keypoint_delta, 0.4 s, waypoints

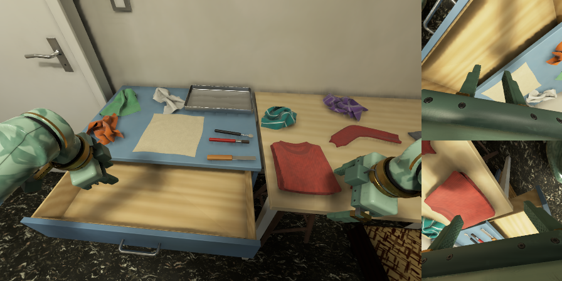R 308 400 220, -11 94 31, -44 23 -87, 110. L -265 396 277, 4 94 34, -49 -27 83, 40. Base. Head 5 45. Camera 1316, 0 71 71, 100 0 0

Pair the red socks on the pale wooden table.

R506495500516488509549512502 L500500500 B501499500
